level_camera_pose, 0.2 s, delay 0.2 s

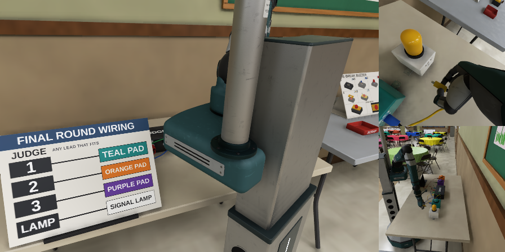R 257 508 1047, -49 87 6, 82 44 37, 1, tips 18 34 106, 19 57 107, 6 45 62. Base. Camera 583, 2 41 91, 100 -4 0
R564627512451587506582544537001t500500500i500500500m500500500 B500500500

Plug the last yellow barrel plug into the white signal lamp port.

R574635517457587524587533536000t503516492i504483488
